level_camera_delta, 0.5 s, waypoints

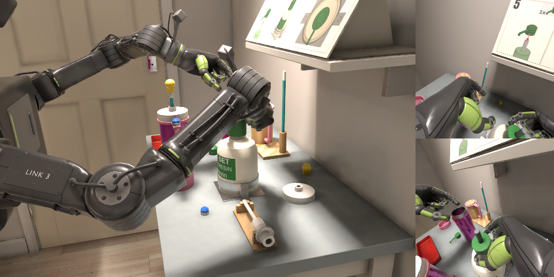R 60 259 819, -44 67 60, 81 1 58, 31, tips 15 15 124, 15 77 126, 6 45 63, -10 43 56, -22 42 51. L 37 187 924, 57 68 -46, -63 1 -77, 34, tips 14 -13 124, 15 -81 126, 7 -44 74, -10 -40 66, -22 -39 59. Base. Camera 446, -2 34 94, 100 5 0

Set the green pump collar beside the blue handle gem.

R496501500498590500505t500496500i500505500m500499510r500499507l501496506 L500500499500500500501t500500500i500499500m500500500r500500500l500500500 B500500500
